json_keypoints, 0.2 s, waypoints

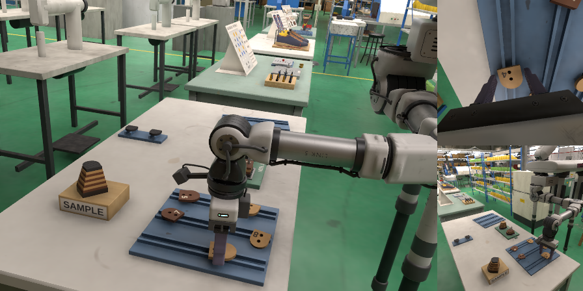R 518 447 32, 1 0 -100, 29 -96 1, 59. Base. Camera 345 1025 494, 29 -87 -39, -93 -35 8
{"arm": {"points": [517.3, 447.0, 152.3, 506.6, 484.4, 32.1, 529.3, 408.7, 32.5]}, "base": [0.0, 0.0, 0.000]}

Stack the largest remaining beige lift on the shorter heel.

{"arm": {"points": [517.4, 446.9, 152.4, 509.7, 474.3, 32.3, 526.4, 418.7, 32.6]}, "base": [-0.2, 0.1, 0.000]}
